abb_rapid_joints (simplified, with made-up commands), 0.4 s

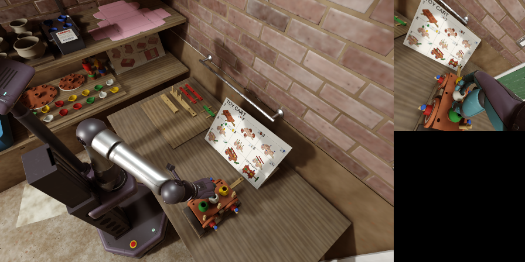R joints 46 13 -23 89 44 64 -73, 362 -377 1016, 5 1 -100, 99 -15 5, 26, tips 15 27 124, 24 67 125, 6 67 125, -10 41 66, -22 39 60. Torso joints 524. Base. Camera 169 -610 1865, 34 48 -81, 81 -58 -1
MoveAbsJ [45.8,12.6,-22.8,88.7,43.6,64.1,-73.0], v10, fine, tool0;
g_MoveTo 25.9;
Set_thumb [14.7,26.5,124.0];
Set_index [23.5,67.5,125.1];
Set_middle [5.9,67.5,125.2];
Set_ring [-10.1,40.5,66.0];
Set_little [-21.7,38.7,59.8];
Set_torso [523.9];
Set_base [0.0,0.0,0.0];

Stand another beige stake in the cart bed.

MoveAbsJ [33.5,5.1,-17.1,99.0,36.3,51.7,-59.8], v300, fine, tool0;
g_MoveTo 26.0;
Set_thumb [14.7,26.7,124.0];
Set_index [23.6,67.4,125.1];
Set_middle [5.9,67.4,125.2];
Set_ring [-10.2,40.6,66.0];
Set_little [-21.4,38.6,59.8];
